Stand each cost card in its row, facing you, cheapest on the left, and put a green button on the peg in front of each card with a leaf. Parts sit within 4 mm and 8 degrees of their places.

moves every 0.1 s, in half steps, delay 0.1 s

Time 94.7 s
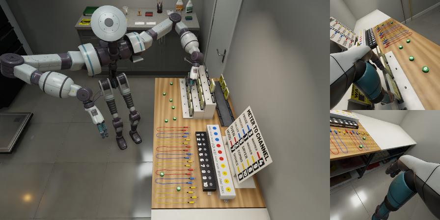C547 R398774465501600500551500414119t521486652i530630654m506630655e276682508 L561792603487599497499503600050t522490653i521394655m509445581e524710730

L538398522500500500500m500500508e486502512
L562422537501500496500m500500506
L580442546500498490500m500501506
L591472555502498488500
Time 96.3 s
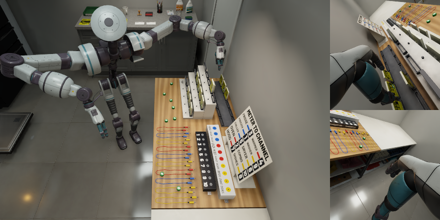C547 R398773465501600500551499414119t521486652i530630654m506630655e276682508 L632770644515599498497503600050t522490653i521394655m509446593e530716726

L578550547502498488500
L560570535
L540584522501500494500
L522592511
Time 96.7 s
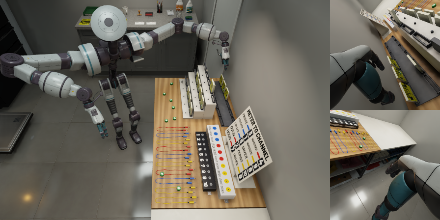C547 R398773465501600500551499414119t521486652i530630654m506630655e276682508 L644781651519598498496503600050t522490653i521394655m509446593e535719721

L509594505502498498500
L502588502
L500576500
L500546500
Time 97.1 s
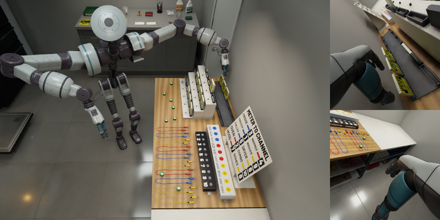C547 R398773465501600500551500414119t521486652i530630654m506630655e276682508 L646799652520598499496502600050t522490653i521394655m509446593e537721718

hold
L498502502
hold
hold
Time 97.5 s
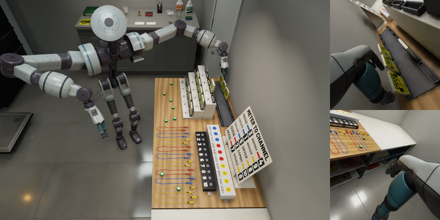C547 R398773465501600500551500414119t521486652i530630654m506630655e276682508 L646803652521598499496502600050t522490653i521394655m509446593e537721718

L498516498
L496532499
L496532499500502500500
L498520500
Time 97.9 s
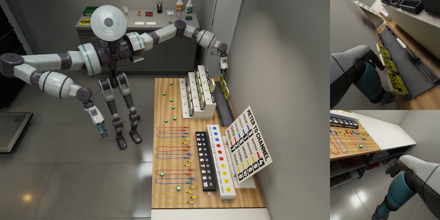C547 R398774465501600500551500414119t521486652i530630654m506630655e276682508 L645807652521598499496502600050t522490653i521394655m509446593e538722718

L500508500
L498504500
hold
hold
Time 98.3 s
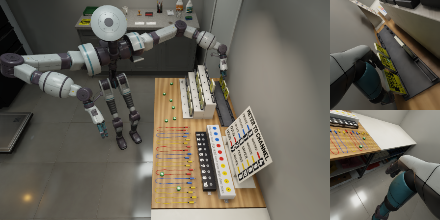C547 R398773465501600500551500414119t521486652i530630654m506630655e276682508 L645808652521598499497502600050t522490653i521394655m509446593e538722717

hold
Lt500497500i500504500
Lt500495500i500505500
Li500505500
Lt499500500i500501500
Lt500494500i501508500m500500499
Lt501486499i502515499m500501496
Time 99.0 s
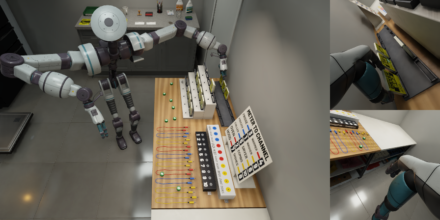C547 R398774465501600500551500414119t521486652i530630654m506630655e276682508 L645808652521598499497502600047t521488653i521396655m509446593e538722717

Lt501480498i502520498
Lm500500496
Lt501479498i502520498m500500496
Lm500500496
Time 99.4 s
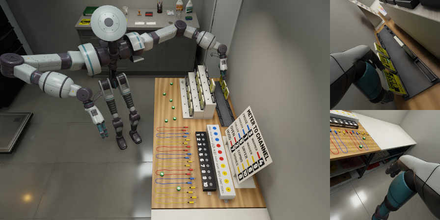C547 R398773465501600500551500414119t521486652i530630654m506630655e276682508 L645808652521598499497502600044t521487653i522398654m509446587e538722717

Lm500500496
Lm500500496
hold
Lm500500496
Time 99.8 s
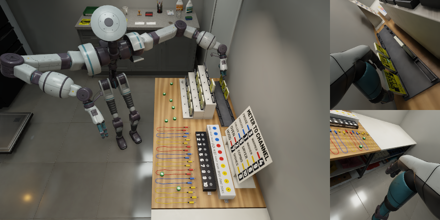C547 R398773465501600500551500414119t521486652i530630654m506630655e276682508 L645808652521598499497502600044t522487653i522398654m509446583e538722717

L500482500
L500450500e490498512
L500416498m500498498e484494517
L497392494
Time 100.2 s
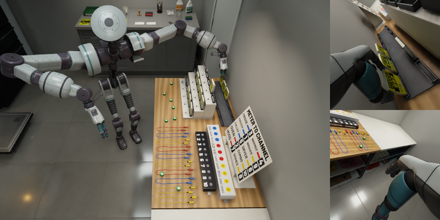C547 R398773465501600500551500414119t521486652i530630654m506630655e276682508 L646800652521598499496502600044t522487653i522398654m509446580e536722719

L491386483
L487386468
L480398448
L471410432
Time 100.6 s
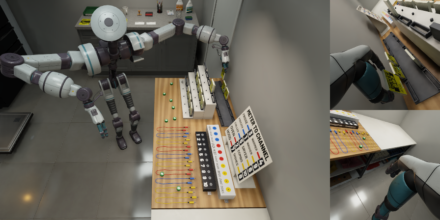C547 R398773465501600500551500414119t521486652i530630654m506630655e276682508 L643778646521598499496502600045t522487653i522398654m509444578e534718721

L465426416500502500500
L461438407
L460448399
L458452399
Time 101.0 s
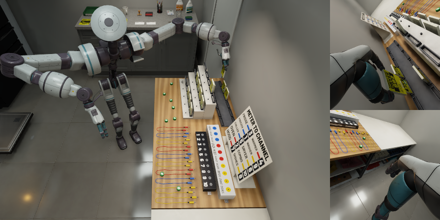C547 R398773465500600500551500414119t521486652i530630654m506630655e276682508 L636766631521598499497502600045t522487653i522398654m509444578e536717719

L458452399
L458452399500502500500e526510470
L458452399e529516465
L458452397498502500500
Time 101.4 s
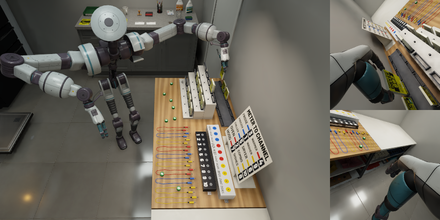C547 R398774465500600500551500414119t521486652i530630654m506630655e276682508 L626755608521598499498501600045t522487653i522398654m509444578e540718714

L458452399
L458454399
L458452399500502500500
L458452397
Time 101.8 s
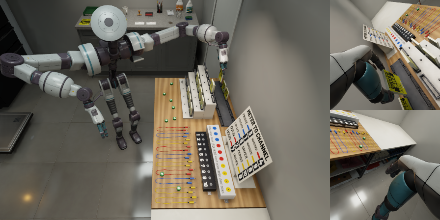C547 R398773465500600500551500414119t521486652i530630654m506630655e276682508 L618745588521598498499502600045t522487653i522398654m509444578e547721704

L458452397
L458452399498502500500
L458458399
L456470398
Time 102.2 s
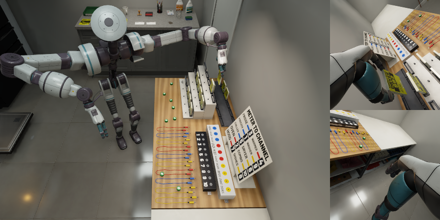C547 R398774465500600500551500414119t521486652i530630654m506630655e276682508 L610737570521598498500502600045t522487653i522398654m509444578e555724689

L461496407
L468528424
L480560448e506504485
L487582472e499504504
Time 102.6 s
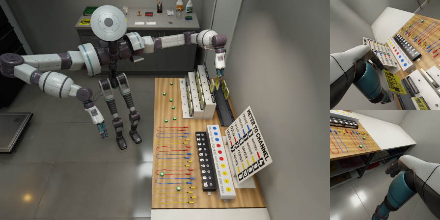C547 R398774465500600500551500414119t521486652i530630654m506630655e276682508 L603738553521598498500502600045t522487653i522398654m509444578e559727678

L495588491
L498588500
L502564502
L500532500
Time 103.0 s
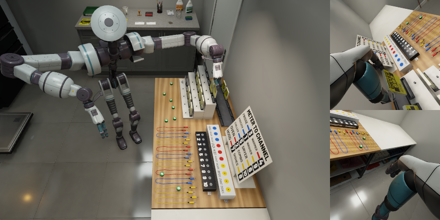C547 R398773465501600500551499414119t521486652i530630654m506630655e276682508 L602757551521598498500502600045t522487653i522398654m509444578e558728682

hold
L498498500t502480498i501520498
hold
L500502502
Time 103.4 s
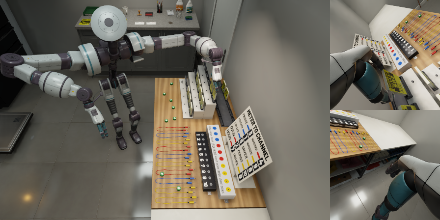C547 R398774465501600500551500414119t521486652i530630654m506630655e276682508 L602758551521598498500503600045t522487653i521398654m509444578e558728682

L500508502
L500514500
L500520500
L500524500
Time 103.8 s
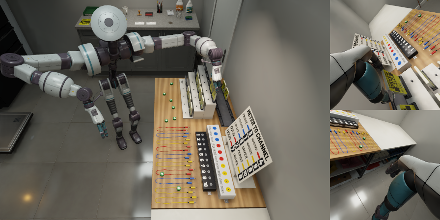C547 R398773465501600500551500414119t521486652i530630654m506630655e276682508 L602760551521598497500503600045t522487653i520398654m509444578e557728683

L500524502
L500520500
L500512500
L500504500502500500500
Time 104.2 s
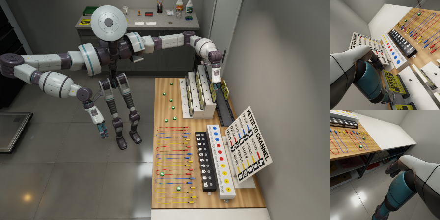C547 R398773465501600500551500414119t521486652i530630654m506630655e276682508 L602764551521598498500503600045t522487653i520398654m509444578e557729683

hold
hold
L500502500t500485499i502515499
Lt500495500i501505500
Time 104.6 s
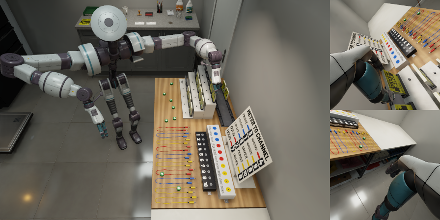C547 R398773465501600500551500414119t521486652i530630654m506630655e276682508 L602764551521598498500502600045t522487653i521398654m509444578e557729683

Lt500501500i500499500
hold
L500498500t500501500
L500492500t500501500i500499500
L500470502t500503500i500498500
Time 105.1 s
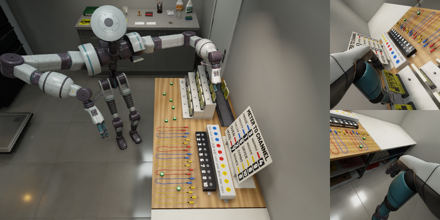C547 R398774465501600500551500414119t521486652i530630654m506630655e276682508 L602764551521598498500502600048t522489653i520396654m509444578e557729683

L505448505t500503500i500497500
L515450516t500502500m500500501
L525476529m500501506
L542514548500498502500t500499500i501500500m500502509
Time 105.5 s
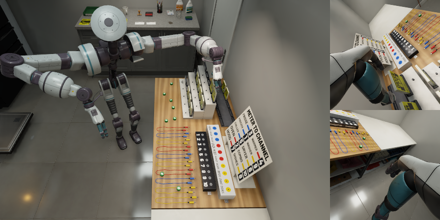C547 R398774465501600500551500414119t521486652i530630654m506630655e276682508 L605756555521598498500502600052t522491653i520393654m509445582e557728683

L557546564m500502509
L566566573499498504500m500500507
L566570575t499500500m500499506
L564570573501498504500
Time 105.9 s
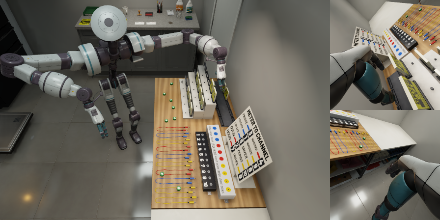C547 R398773465501600500551499414119t521486652i530630654m506630655e276682508 L618769569519598498499502600050t522491653i521394654m509446591e554726691

L562572573
L564570571500498502500
L566570573
L564572573500498502500
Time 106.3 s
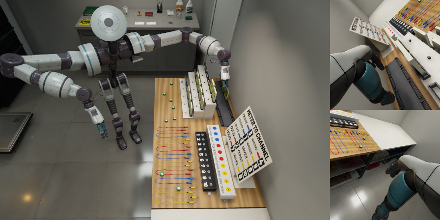C547 R398773465501600500551499414119t521486652i530630654m506630655e276682508 L631783583517598498498502600051t521491653i521394654m509445593e552725695

L564572573500498502500
L564572573500498502500
L564568571500498502500
L557562564
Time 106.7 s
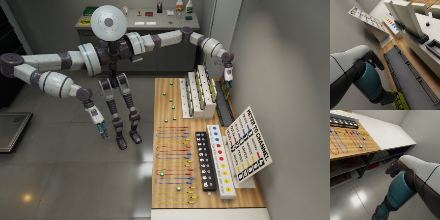C547 R398773465501600500551499414119t521486652i530630654m506630655e276682508 L644797598515599499496502600051t521491653i521394654m509445593e552727695

L546552551500500502500
L527532530
L512512512
L500500502
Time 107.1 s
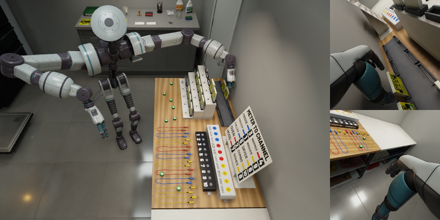C547 R398773465501600500551500414119t521486652i530630654m506630655e276682508 L649803603514599498496502600051t521491653i521394654m509445593e553729693

hold
hold
hold
L498518498500498500500
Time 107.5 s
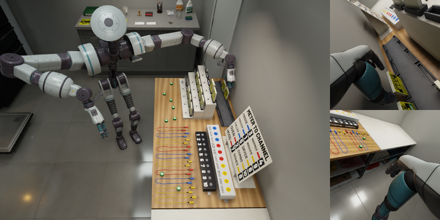C547 R398773465501600500551500414119t521486652i530630654m506630655e276682508 L648802603514599499496502600051t521491653i521394654m509445593e553729693

L496534499
L496536499
L498520498
L500508500
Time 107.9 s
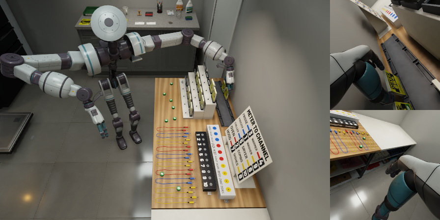C547 R398773465501600500551500414119t521486652i530630654m506630655e276682508 L648808603514599499495502600051t521491653i521394654m509445593e553730692

hold
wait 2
Lt500497500i500504500
Lt500496500i500506500
Lt500496500i500506500
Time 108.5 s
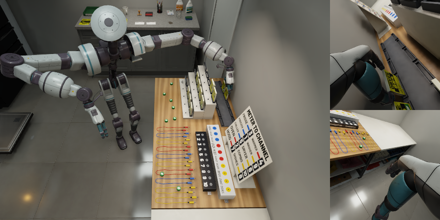C547 R398774465501600500551500414119t521486652i530630654m506630655e276682508 L648808603514599499496502600049t521490653i521395654m509445593e553730692

Lt501500500i500501500
Lt501493500i501507500m500500499
Lt501485499i502514499m500501496
Lt500480498i502520498
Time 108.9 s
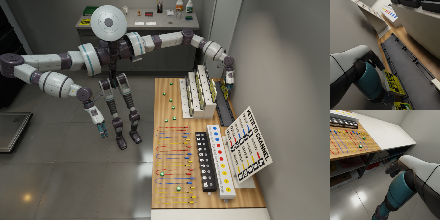C547 R398774465501600500551500414119t521486652i530630654m506630655e276682508 L648808603514599499496502600046t522488653i521398654m509445592e553730692

Lm500500496
Lt501480498i502521498m500500496
Lt501480498m500500496
Lm500500496
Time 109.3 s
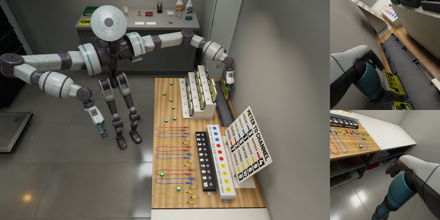C547 R398773465501600500551500414119t521486652i530630654m506630655e276682508 L648808603514599499496502600044t522487653i522398654m509446586e553730692

Lm500500496
hold
Lm500500496
L498486498
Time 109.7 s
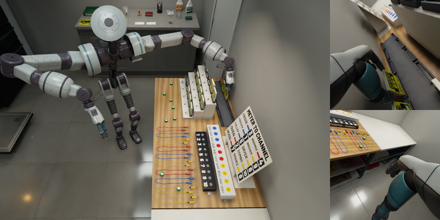C547 R398773465501600500551500414119t521486652i530630654m506630655e276682508 L648808603514599499496502600044t522487653i522399654m509446582e553730692

L494458499
L478430499m500499498
L454416501
L435414500500502500500e472462555
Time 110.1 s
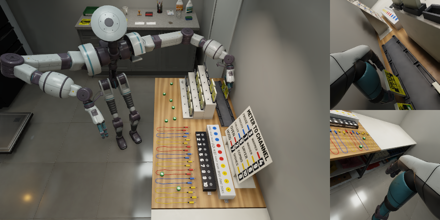C547 R399774465501600500551500414119t521486652i530630654m506630655e276682508 L645800603515599499495502600045t521487653i522399654m509445579e551725698

L427414501e466464556
L425416500e468470552
L425416502500502502500
L425418500500504502500
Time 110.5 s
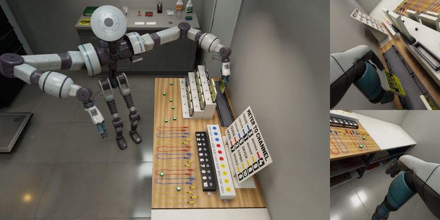C547 R398774465501600500551500414119t521486652i530630654m506630655e276682508 L629780603515599499497502600045t521487653i522399654m509445578e544718709

L425416500
L423416500
L423414500498502502500
L427422499
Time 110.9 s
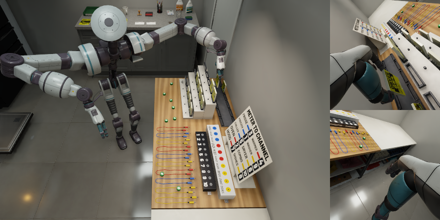C547 R398774465501600500551500414119t521486652i530630654m506630655e276682508 L616766603515599499498501600045t521487653i522399654m509445578e537712717

L431434499498504502500
L445462500
L464498500
L480520499e491500509
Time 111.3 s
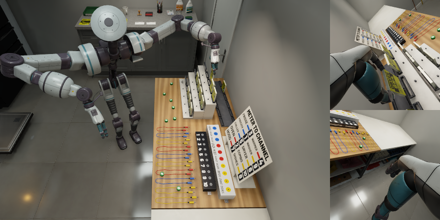C547 R398773465501600500551500414119t521486652i530630654m506630655e276682508 L602755603515599498500502600045t521487653i522399654m509445578e533709722

L492518499e498506502
hold
hold
hold
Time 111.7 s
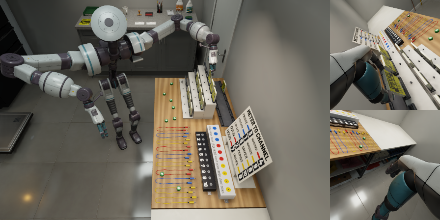C547 R398773465501600500551500414119t521486652i530630654m506630655e276682508 L601758603514599498500502600045t521487653i522399654m509445578e532710722

L502504500500498502500
L504514499
L504522499
L500526500
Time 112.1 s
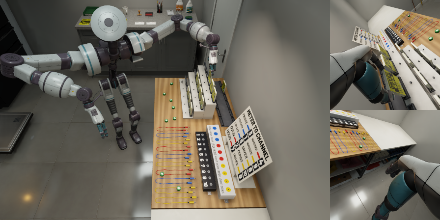C547 R398773465501600500551500414119t521486652i530630654m506630655e276682508 L602759603513599498499502600045t521487653i522399654m509445578e533710722

L498522500
L498518500
L500510500
hold
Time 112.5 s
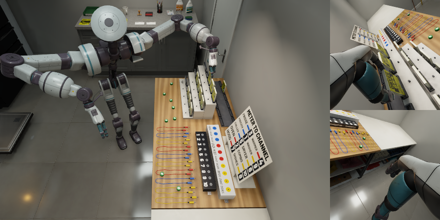C547 R398773465501600500551500414119t521486652i530630654m506630655e276682508 L602764603513599498499502600045t521487653i522399654m509445578e532710722

hold
L500500500
hold
Lt500490500i501510500
L500502500t499500500i500501500
Lt500501500i500499500
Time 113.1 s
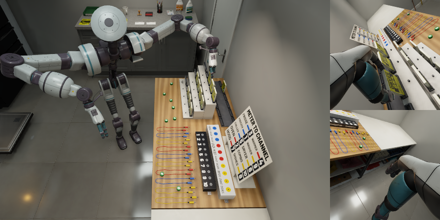C547 R398773465501600500551500414119t521486652i530630654m506630655e276682508 L602764603514599498499502600045t521487653i522398654m509445578e533710722

hold
Lt501500500i500499500
L500496500t500501500i500499500
L500482500t500503500i500497500
L500458500t500503500
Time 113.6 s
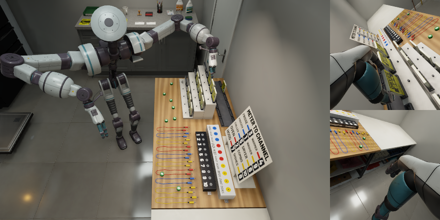C547 R398774465501600500551500414119t521486652i530630654m506630655e276682508 L602763603514599498499502600049t521490653i521395654m509445578e533710722

L505450507500500502500t500502500
L515458516499500504500t500499500m500501506
L527488530500498510500t500499500m500502509
L544522546500498516500m500501511
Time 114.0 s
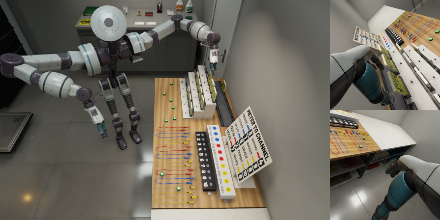C547 R398774465501600500551500414119t521486652i530630654m506630655e276682508 L603755605512599497499503600051t521491653i521394654m509446581e533710722

L556552558499498522500m500500508
L561570565500498524500m500499505
L556578562500498524500m500499503
L549586553499498522500
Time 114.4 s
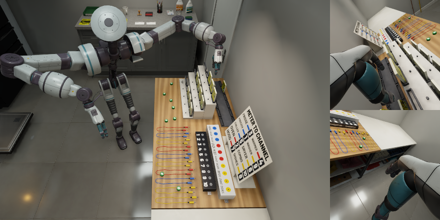C547 R398773465501600500551499414119t521486652i530630654m506630655e276682508 L614766617497600497497503600051t521491653i521394654m509446591e536713719

L539590542501498518500
L530590534
L520590523
L512590514
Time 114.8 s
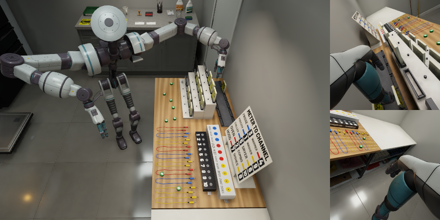C547 R398774465501600500551500414119t521486652i530630654m506630655e276682508 L621784625486599497496502600051t521491653i521394654m509445592e540716714

L505586507
L503580504
L502558502
L500530500
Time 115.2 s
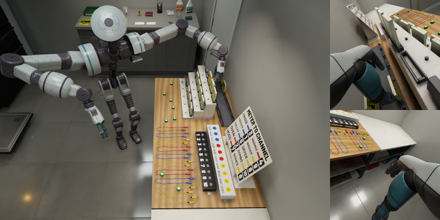C547 R398774465501600500551500414119t521486652i530630654m506630655e276682508 L622802626486599498496502600051t521491653i521394654m509445592e542718712

hold
hold
hold
hold
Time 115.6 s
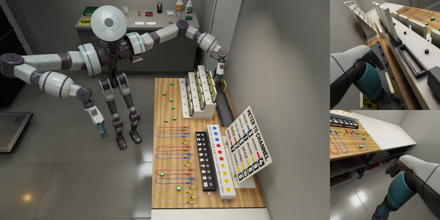C547 R398773465501600500551500414119t521486652i530630654m506630655e276682508 L622802626487599498496502600051t521491653i521394654m509445592e542718712

hold
L500518498500498500500
L496534499
L496536499
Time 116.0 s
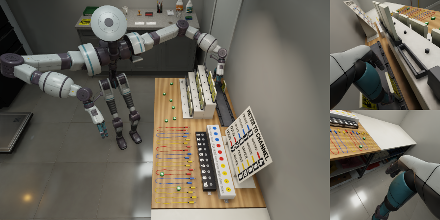C547 R398774465501600500551500414119t521486652i530630654m506630655e276682508 L621807626487599498495502600051t521491653i521394654m509445592e542719711

L498522500
L500510500
hold
L500500502
